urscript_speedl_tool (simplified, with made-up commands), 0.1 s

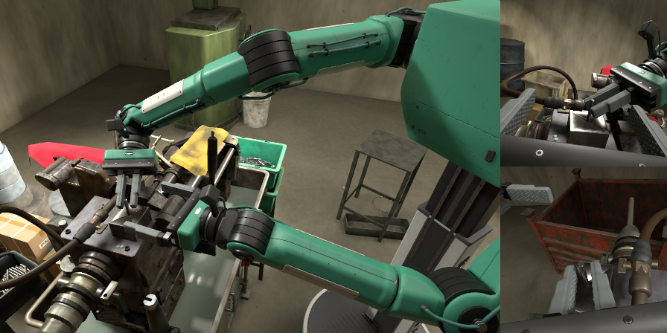R -250 488 500, 8 44 -89, -100 1 -8, 17. L -178 443 444, -94 3 35, 35 0 94, 110. Camera 1695, 2 61 79, 100 -4 0

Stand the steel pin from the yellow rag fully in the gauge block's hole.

right: speedl(in_tool([0.023, 0.000, -0.002, 0.00, 0.00, 0.00]), a=5)
right: rq_move(215)
left: speedl(in_tool([0.002, 0.002, -0.003, 0.00, 0.00, 0.00]), a=5)
left: rq_move(0)
